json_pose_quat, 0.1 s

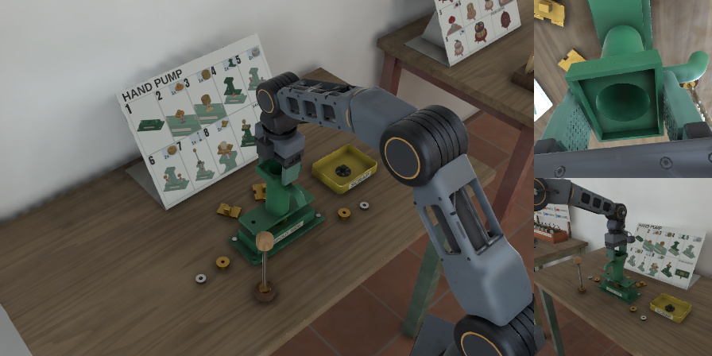R 558 -219 199, 0 0 -100, -93 37 0, 62. Camera 161 577 1009, 34 -64 -69, -88 -47 0
{"arm": {"position": [0.558, -0.219, 0.199], "rotation": [0.002, -0.563, 0.827, -0.001], "gripper": 0.062}}

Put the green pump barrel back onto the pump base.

{"arm": {"position": [0.558, -0.219, 0.198], "rotation": [-0.003, -0.563, 0.827, -0.003], "gripper": 0.052}}
